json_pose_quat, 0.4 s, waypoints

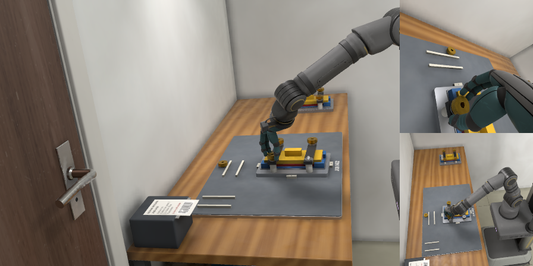R 499 44 834, 0 0 -100, 60 -80 0, 36, tips 13 15 105, 21 63 105, 6 63 105. Base. Camera 285 1287 1338, 30 -90 -31, -95 -27 -14
{"arm": {"position": [0.499, 0.044, 0.834], "rotation": [0.002, -0.948, -0.317, 0.001], "gripper": 0.036, "thumb": [0.013, 0.015, 0.105], "index": [0.021, 0.063, 0.105], "middle": [0.006, 0.063, 0.105]}, "base": [0.000, 0.000, 0.000]}

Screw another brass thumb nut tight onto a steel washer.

{"arm": {"position": [0.498, 0.045, 0.834], "rotation": [0.000, -0.734, -0.679, 0.002], "gripper": 0.035, "thumb": [0.013, 0.015, 0.104], "index": [0.020, 0.063, 0.105]}}
